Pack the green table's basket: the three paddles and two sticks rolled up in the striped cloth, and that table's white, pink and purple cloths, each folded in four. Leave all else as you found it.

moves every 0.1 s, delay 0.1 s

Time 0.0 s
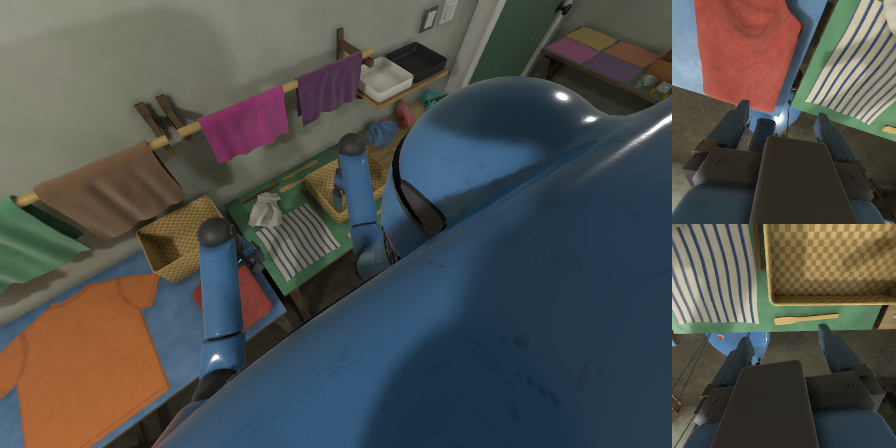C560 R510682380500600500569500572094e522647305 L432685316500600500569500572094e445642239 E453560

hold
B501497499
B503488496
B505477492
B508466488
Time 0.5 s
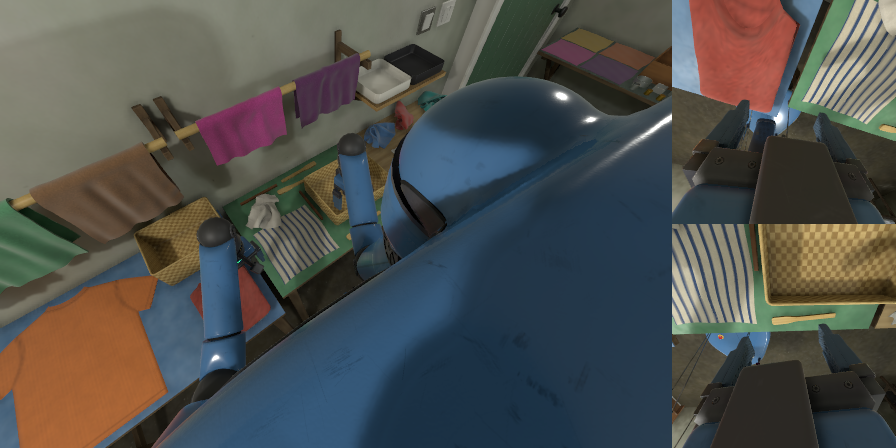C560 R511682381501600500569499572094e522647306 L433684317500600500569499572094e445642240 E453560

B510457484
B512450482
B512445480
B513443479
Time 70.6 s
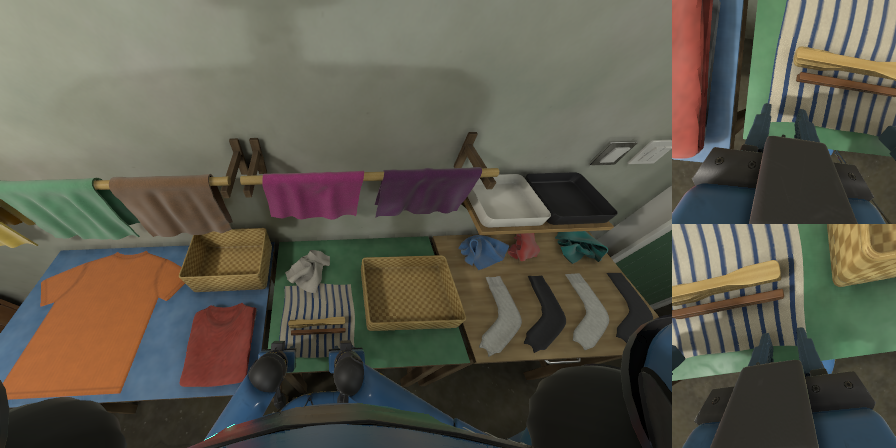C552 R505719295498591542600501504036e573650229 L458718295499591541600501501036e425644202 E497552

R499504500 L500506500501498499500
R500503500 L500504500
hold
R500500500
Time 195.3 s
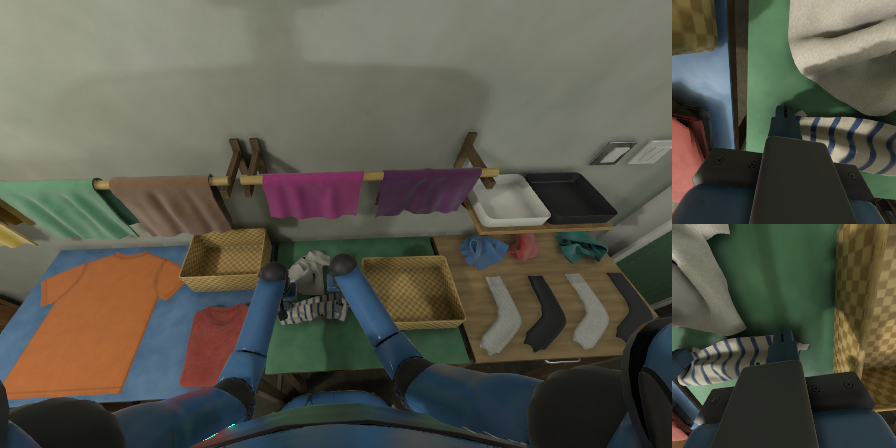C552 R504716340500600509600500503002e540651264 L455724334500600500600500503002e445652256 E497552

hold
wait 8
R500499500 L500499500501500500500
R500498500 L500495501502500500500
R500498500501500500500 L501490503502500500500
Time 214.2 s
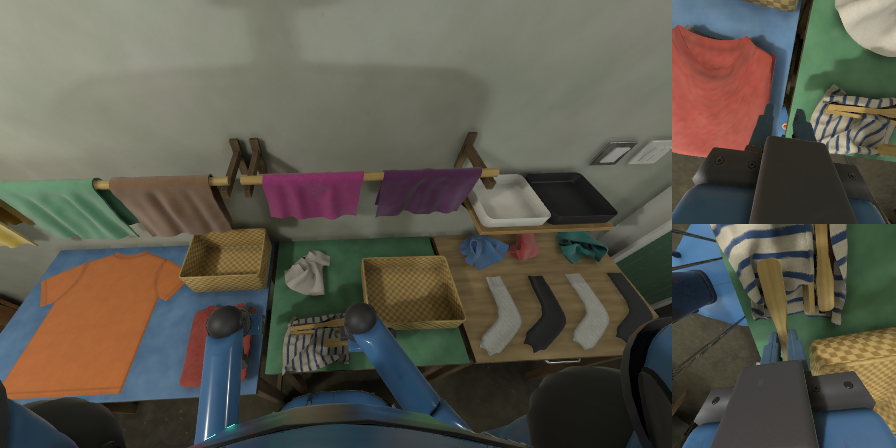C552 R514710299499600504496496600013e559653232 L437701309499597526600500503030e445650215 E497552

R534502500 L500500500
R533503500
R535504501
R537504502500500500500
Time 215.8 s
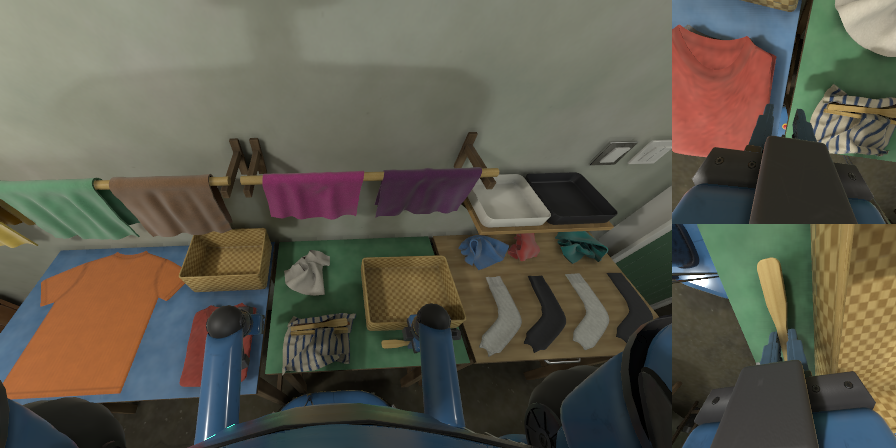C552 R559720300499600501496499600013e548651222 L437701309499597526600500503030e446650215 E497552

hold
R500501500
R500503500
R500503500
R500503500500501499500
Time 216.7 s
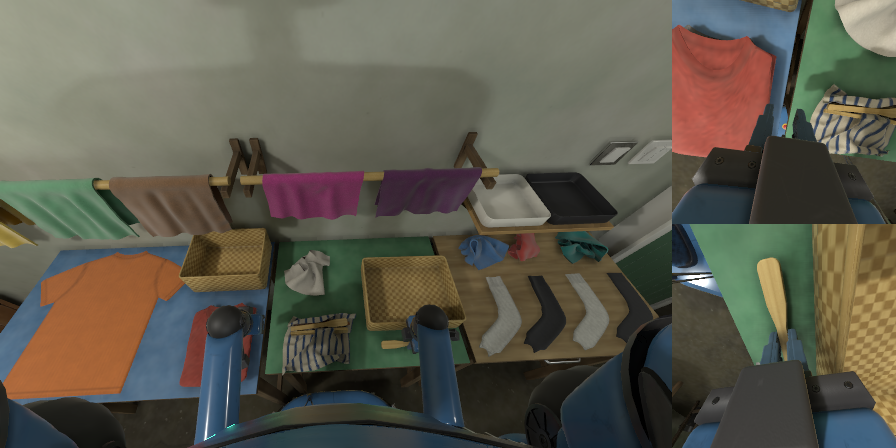C552 R559723300500600500497500600013e548651222 L437701309499597526600500503030e446650215 E497552

R499503500
hold
R500502499
hold
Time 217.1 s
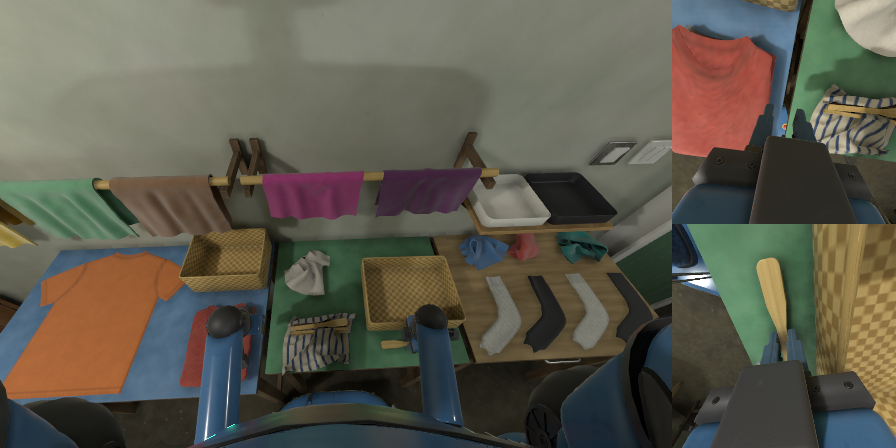C552 R559724301500600500497500600013e548651223 L437701309499597526600500503030e446650215 E497552

hold
R500500500
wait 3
R500500500500500500511
hold
hold
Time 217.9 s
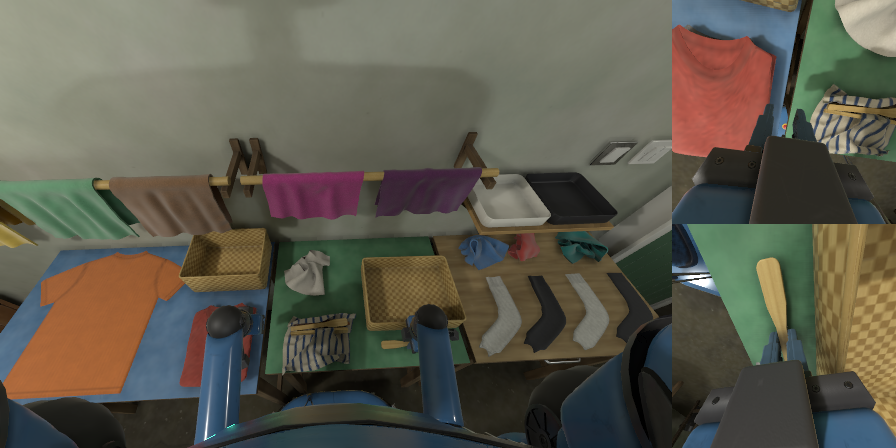C552 R559724301500600500497500600013e548651223 L437701309499597526600500503030e446650215 E497552

hold
hold
hold
R499496499
R499491499
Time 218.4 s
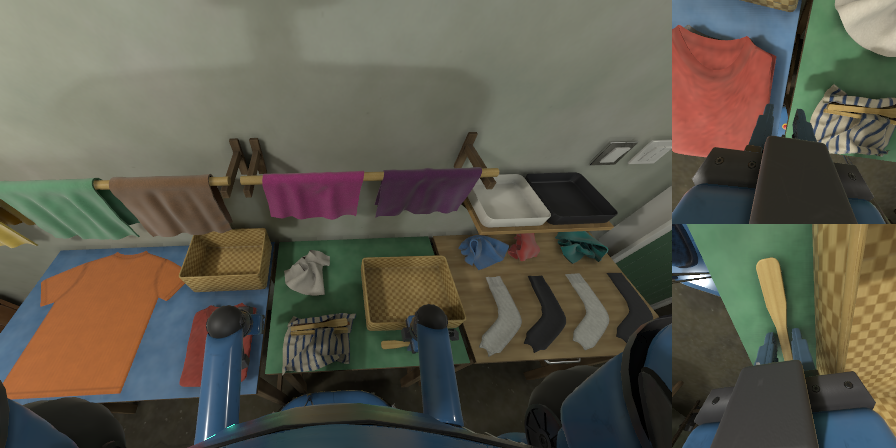C552 R559724301500600500497500600024e548651223 L437701309499597526600500503030e445650215 E497552

R498488499
R496487499501500500500
R490487499
R483488499
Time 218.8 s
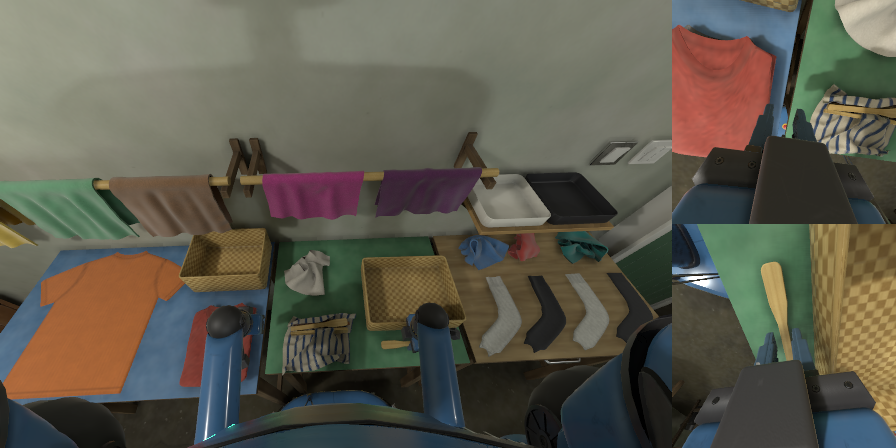C552 R558719300500600500497500600024e548651221 L437701309499597526600500503030e445650215 E497552

R472489499501499500500
R463489499
R456490499502499501500
R452491499
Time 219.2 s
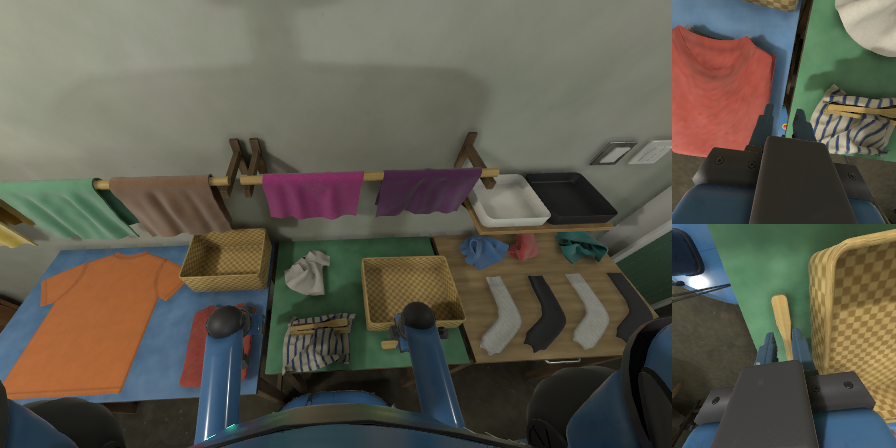C552 R548714300501600501496499600024e553651219 L437701309499597526600500503030e445650215 E497552

R453493499
R455495500
R457496502500499501500
R458497505
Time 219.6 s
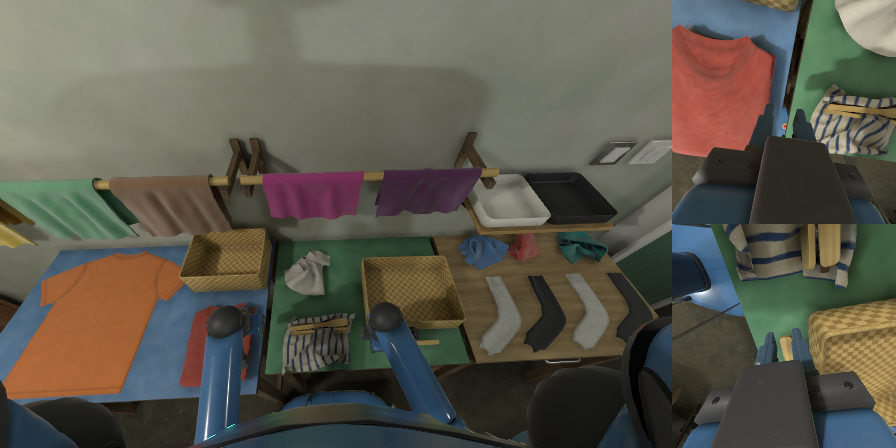C552 R525710300501600503495497600024e559652225 L437701309499597526600500503030e445650215 E497552

R458498510
R459498514
R460498515
R462499516499499500500
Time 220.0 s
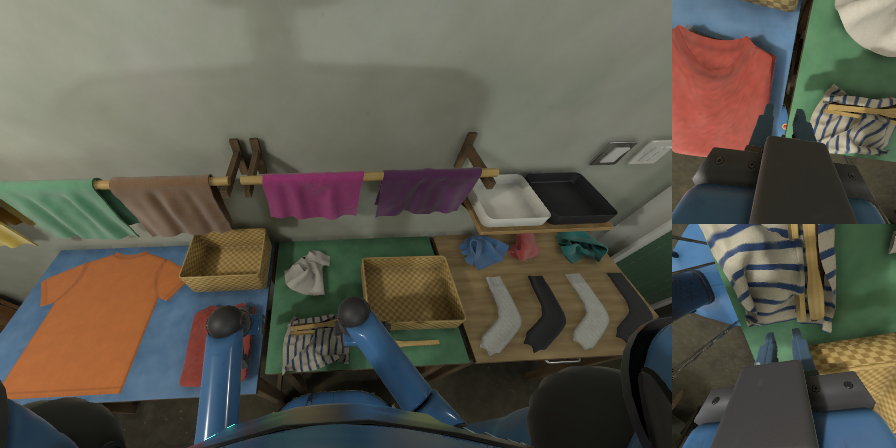C552 R507709304500600504494496600024e555654238 L437701309499597526600500503030e445650215 E497552

R466499515
R470499513499499501500
R474502511499499501500
R478505509499499500500
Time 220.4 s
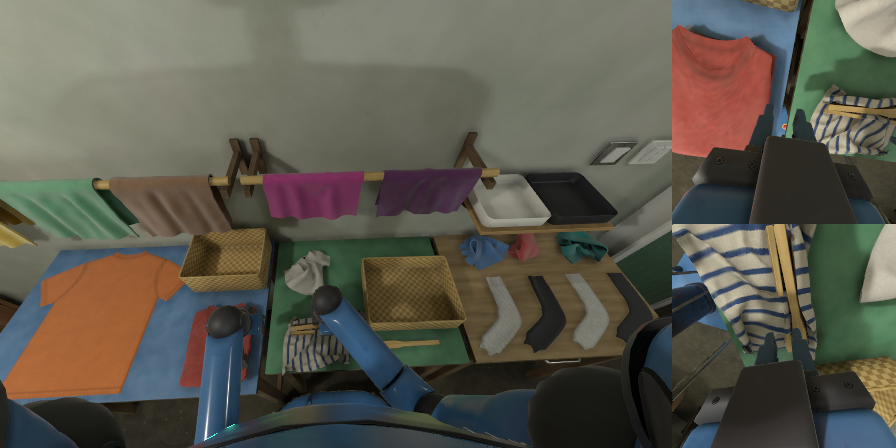C552 R492709310500600502493498600024e545653250 L437701309499597526600500503030e446650214 E497552

R483508507499499500500
R487508505499499501500
R493504503
R498501501
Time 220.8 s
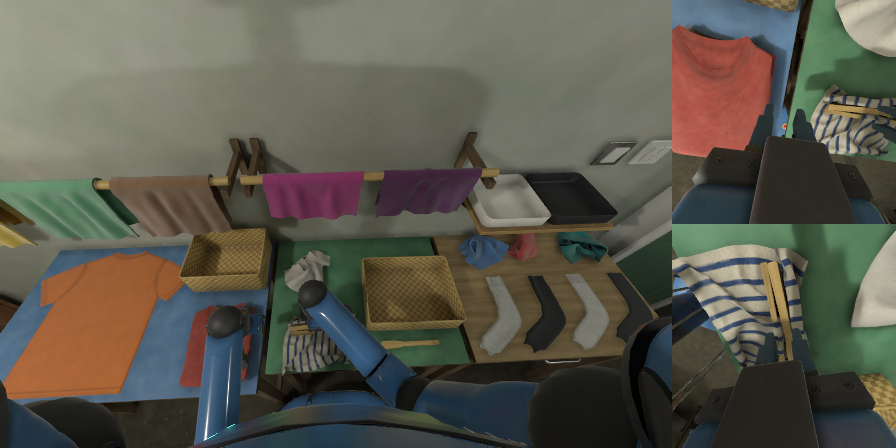C552 R484713314500600500492500600024e539652256 L437701309499597526600500503030e446650215 E497552

R500500499500500500500
hold
hold
hold
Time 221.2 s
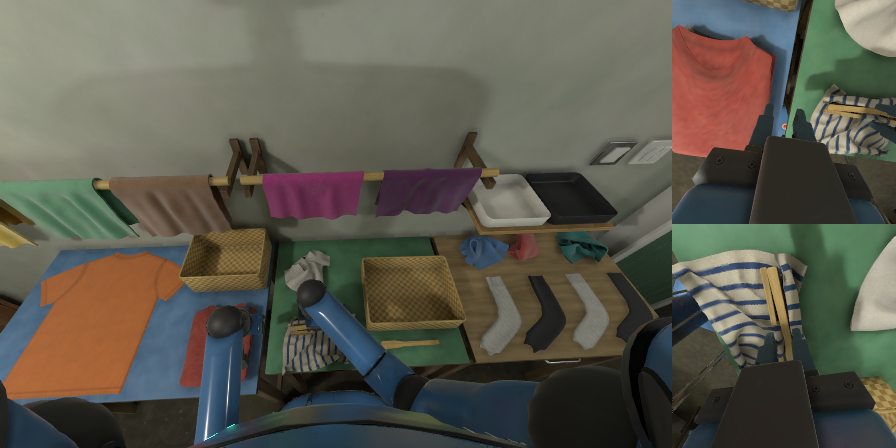C552 R483713314500600500492500600024e538652256 L437701309499597526600500503030e445650215 E497552

R496502500500499500500
R491504500500498500497
R488505500
R487506500500499500500
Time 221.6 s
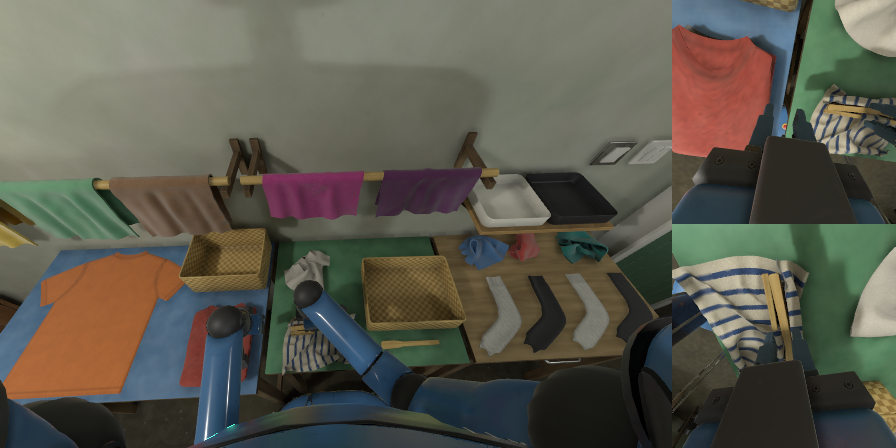C552 R481714314500600500490500599024e537652257 L437701309499597526600500503030e445650215 E497552

R488506499500498500500
R491504499
R495502500
hold
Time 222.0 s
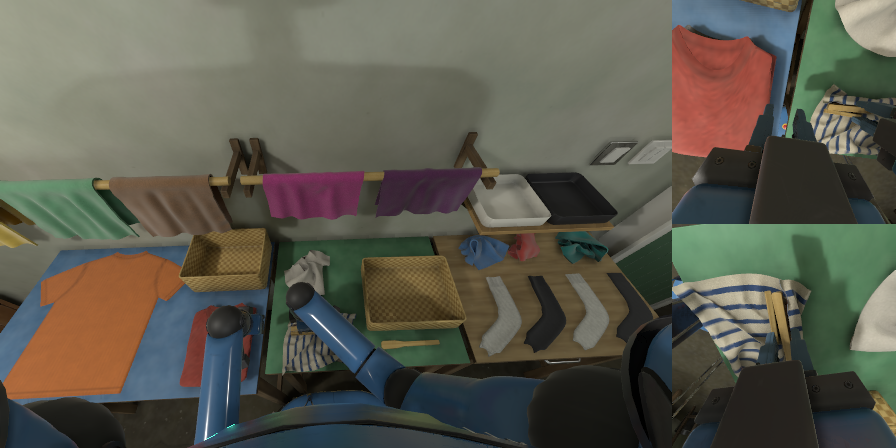C552 R476716314500600500488500599021e534651259 L437701309499597526600500503030e446650215 E497552

hold
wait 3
R500501499
R500502499
R501503500
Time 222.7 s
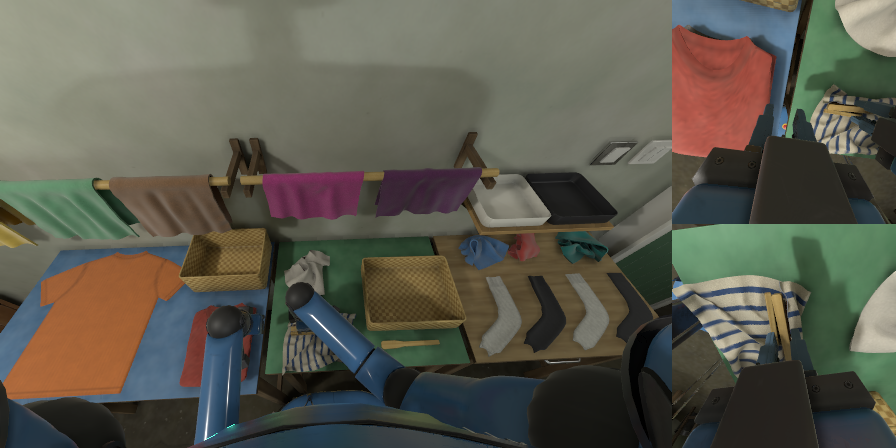C552 R476717314500600500488500599021e534651259 L437701309499597526600500503030e446650215 E497552

R501503500
R500504500499499500500
R500504500
R500503500
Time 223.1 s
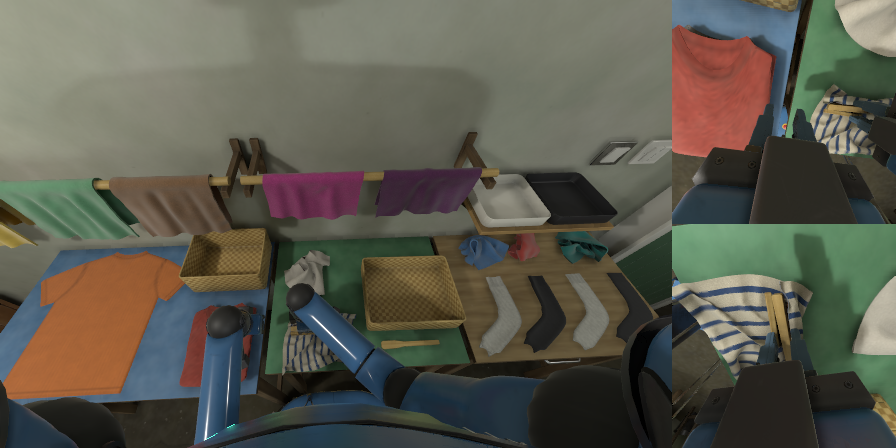C552 R476718314500600500487500599021e533650259 L437701309499597526600500503030e445650215 E497552

R500503499
R500503499
R500503500
R500502500
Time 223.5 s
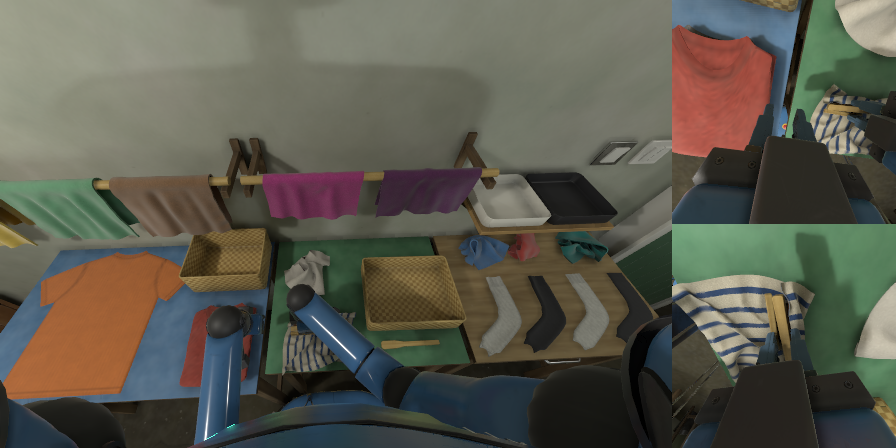C552 R476720314500600499487501599021e533650260 L437701309499597526600500503030e446650215 E497552

R500501500
hold
hold
hold
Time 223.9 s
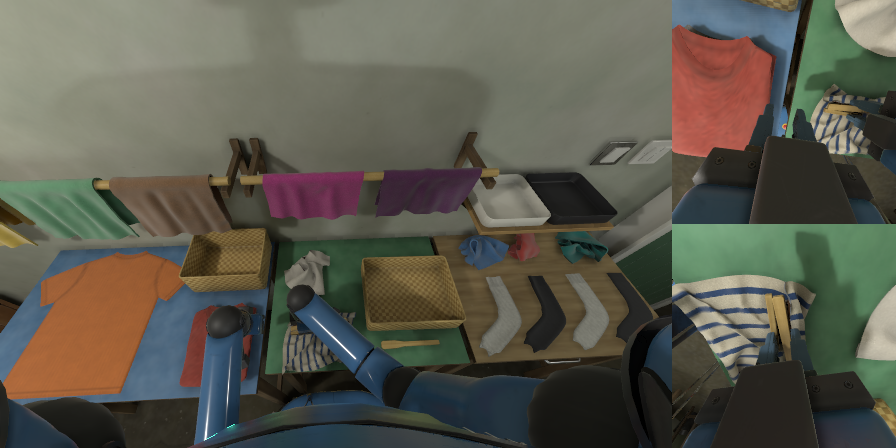C552 R476721314500600499487501599021e533650260 L437701309499597526600500503030e446650215 E497552

R500500500500500500479
hold
hold
hold
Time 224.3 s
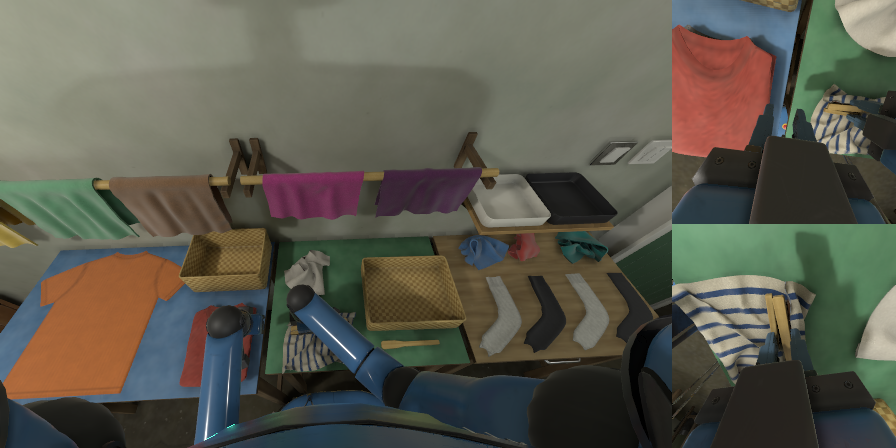C552 R476720314500600499487501599021e533650260 L437701309499597526600500503030e446650215 E497552

hold
hold
hold
hold
R500498500
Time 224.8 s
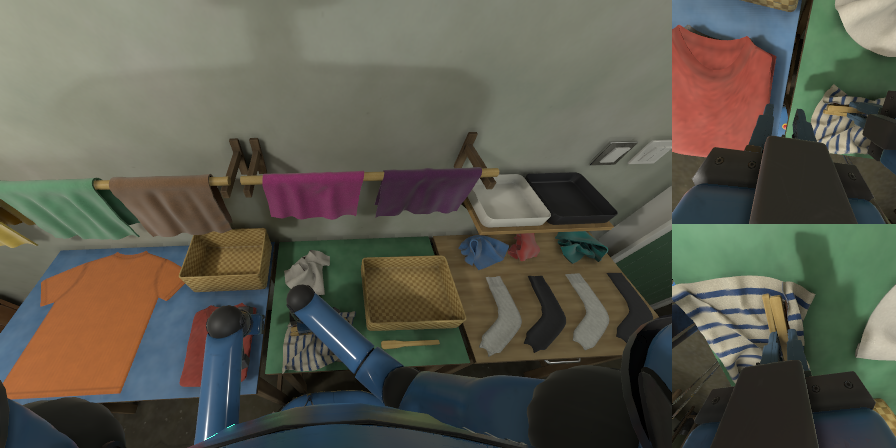C552 R476720314500600499487501599013e533650260 L437701309499597526600500503030e446650215 E497552

R500495500501500500500
R500493500
R500491500501500501500
R500491500
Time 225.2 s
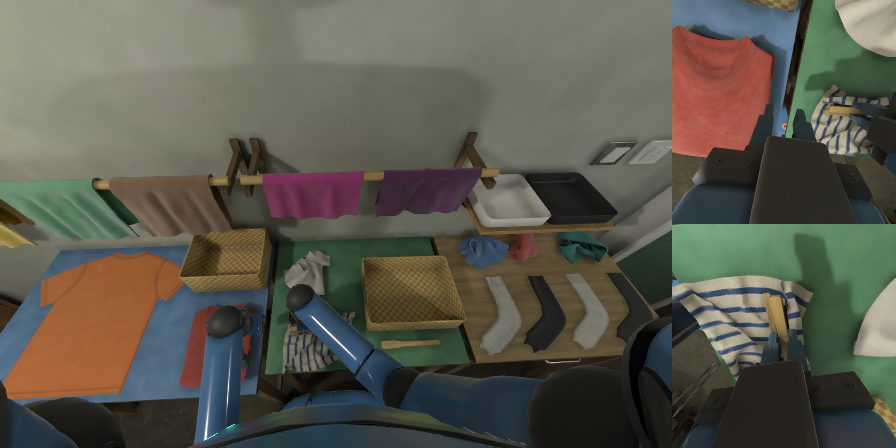C552 R476718314500600500487500599013e534651259 L437701309499597526600500503030e446650215 E497552

R500492500501501500500
R500493500
R500495500
R499497500
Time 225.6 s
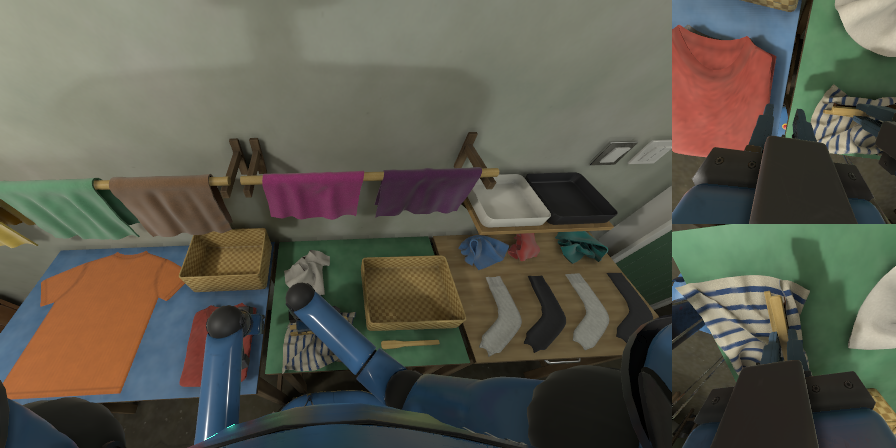C552 R476715314500600502488498599013e534651258 L437701309499597526600500503030e446650215 E497552

hold
hold
hold
R508494490501501500500
R516489480
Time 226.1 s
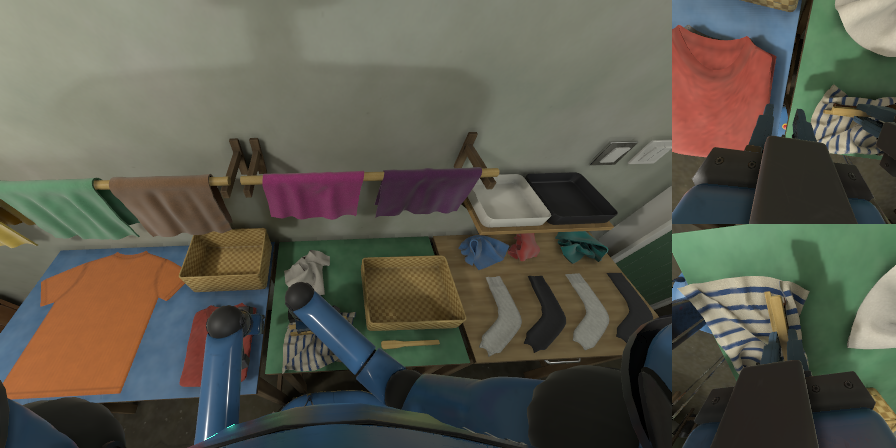C552 R476714314500600502488498599013e534651258 L437701309499597526600500503030e446650215 E497552

R522489477502502500500
R525490478
R528494483500502499500
R531499489500502499500
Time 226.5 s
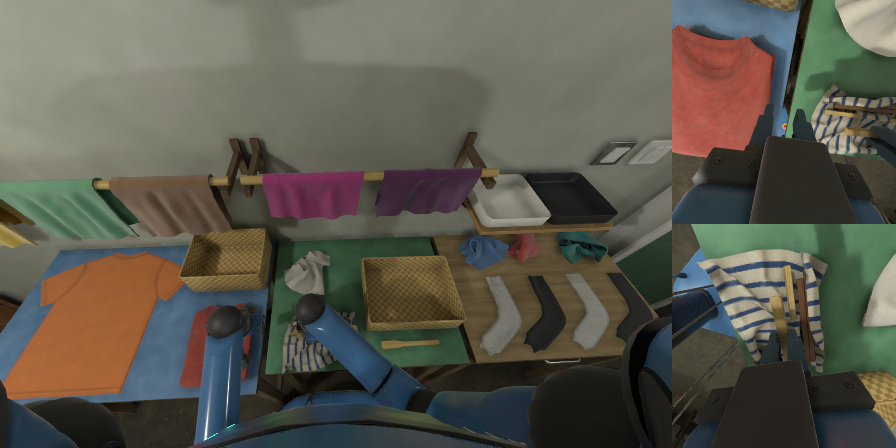C552 R484710305499600504490496599013e544653249 L437701309499597526600500503030e446650215 E497552

R535501492500502500500
R538501493
R540501494
R541501496500501499500
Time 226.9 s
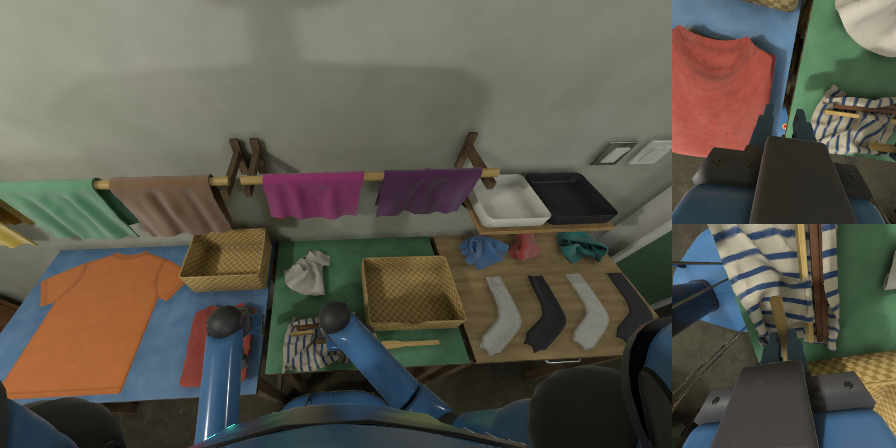C552 R500709300499600504493496600013e555654239 L437701309499597526600500503030e446650214 E497552

R541501497
R540501499500501500500
R539501501
R539502502500501499500
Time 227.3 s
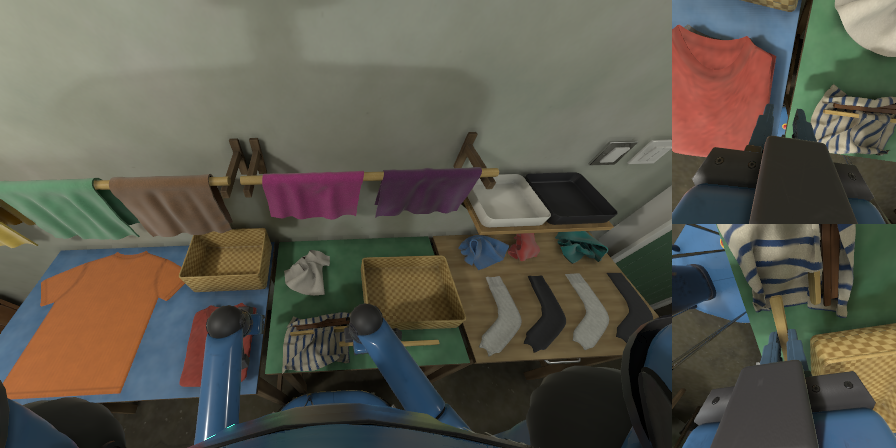C552 R516710299499600504494496600013e560652228 L437701309499597526600500503030e445650215 E497552

R540504503499501499500
R540505504499501499500
R538506503499501499500
R534507503499500499500
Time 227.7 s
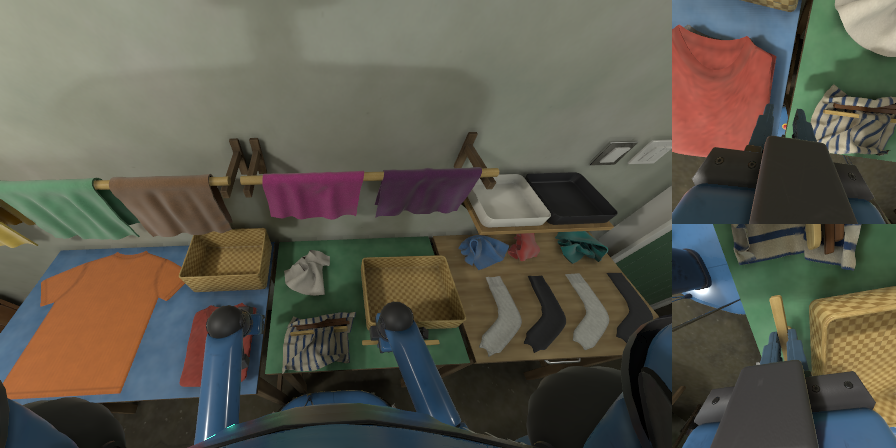C552 R536711299499600502496498600013e557651221 L437701309499597526600500503030e446650215 E497552

R526507503499500499500
R519507502
R512508502
R507509501
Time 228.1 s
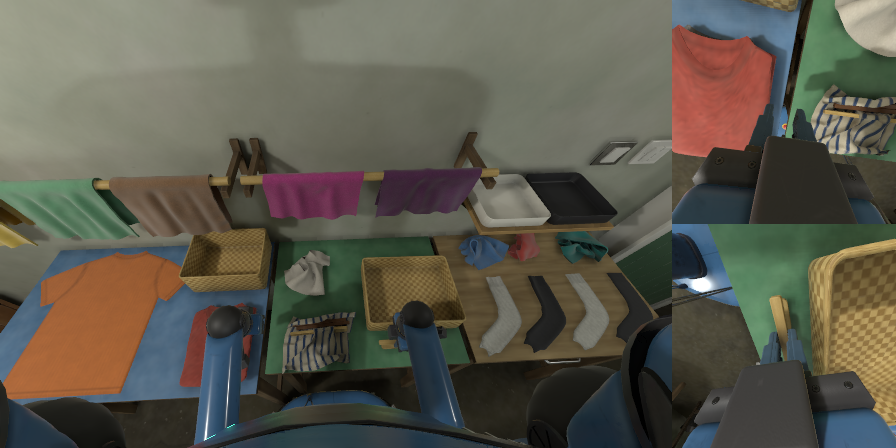C552 R548714300499600501496499600013e552651220 L437701309499597526600500503030e446650215 E497552

R504509501
R502507500
R501503500
hold
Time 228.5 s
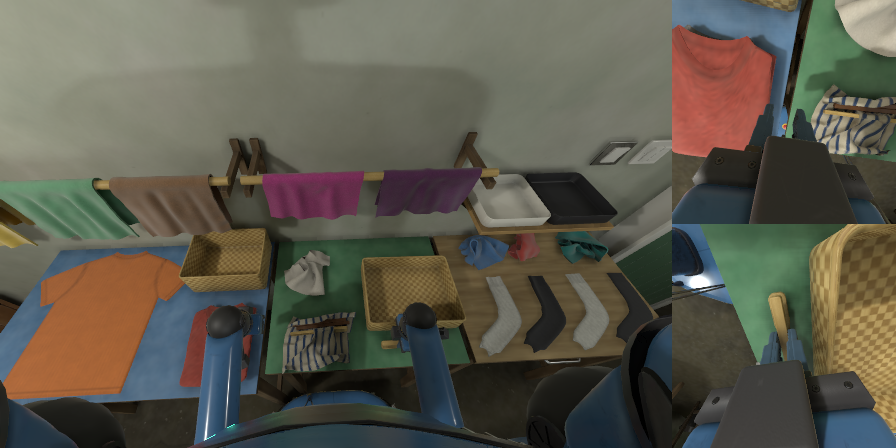C552 R550718300500600501496499600013e551651220 L437701309499597526600500503030e445650215 E497552

R500500500
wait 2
R500501500
R500503500
R500504500499500500500
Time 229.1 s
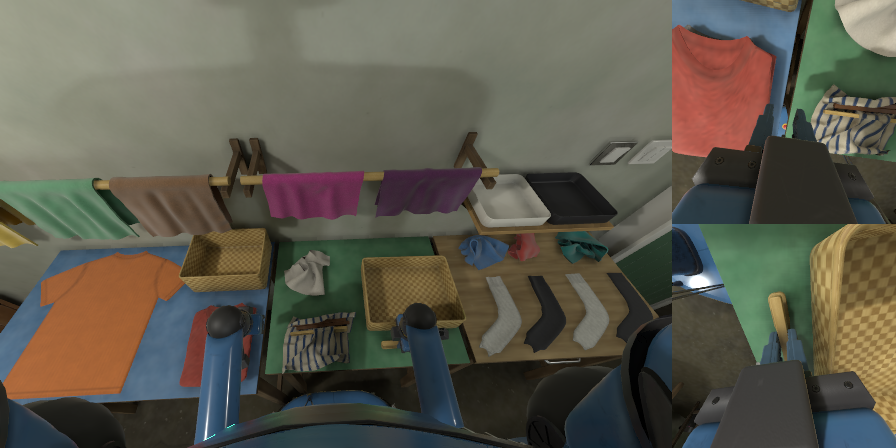C552 R550719300500600501496499600013e551651220 L437701309499597526600500503030e446650215 E497552

R500504500
R499503500
R499503500
R500504500
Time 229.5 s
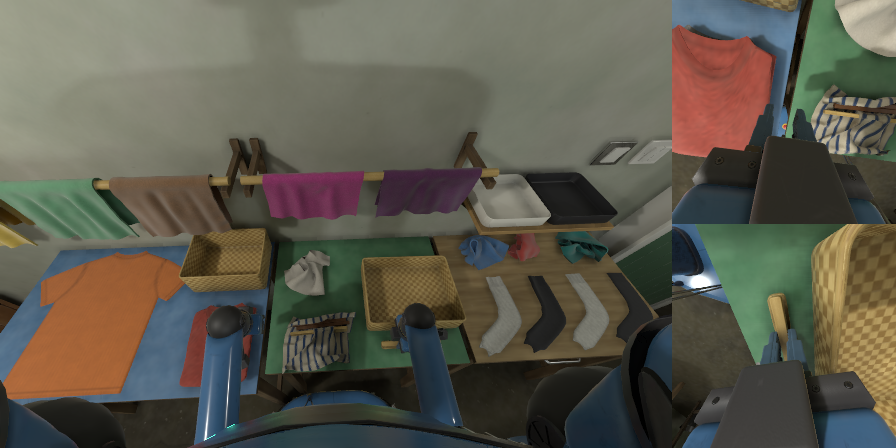C552 R550721300500600500496500600013e551651221 L437701309499597526600500503030e445650215 E497552

R500503500
R500499500
hold
hold
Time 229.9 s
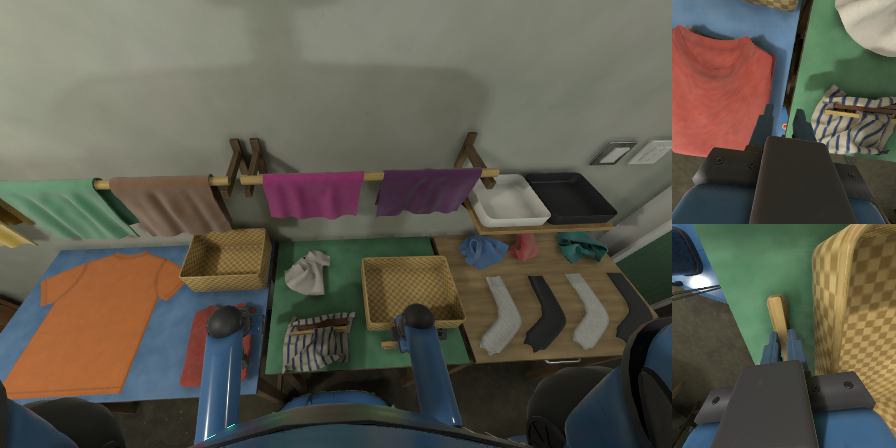C552 R550721300500600500496500600013e551651222 L437701309499597526600500503030e446650215 E497552

hold
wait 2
R500500499500500500511
hold
hold
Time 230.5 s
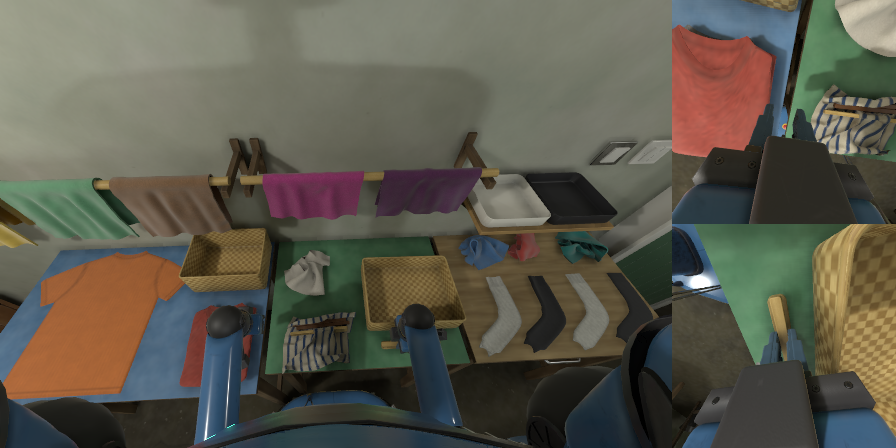C552 R550721300500600500496500600013e551651221 L437701309499597526600500503030e446650215 E497552

hold
hold
hold
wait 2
R500494500 L502500500500500500497
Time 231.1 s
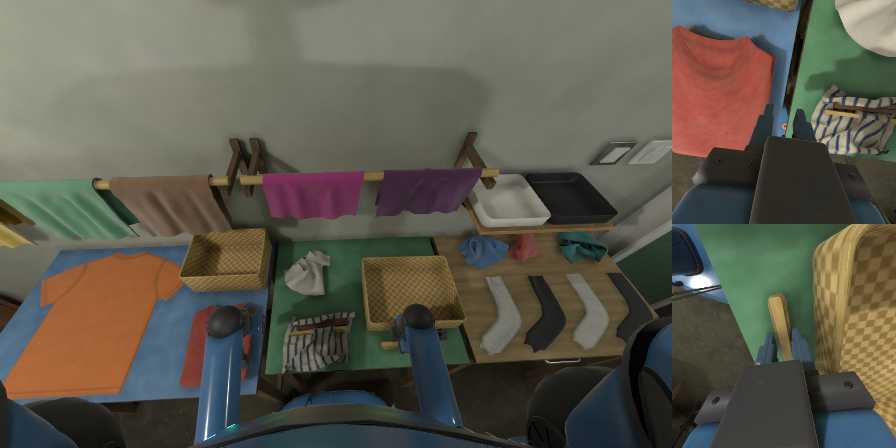C552 R550721300500600500496500600024e551651221 L437701309499597526600500503030e446650215 E497552

R500488500500501500500 L504501499500500499500
R499485500 L506501498
R497485500 L508502498500500498500
R489487499 L512503497499501497493
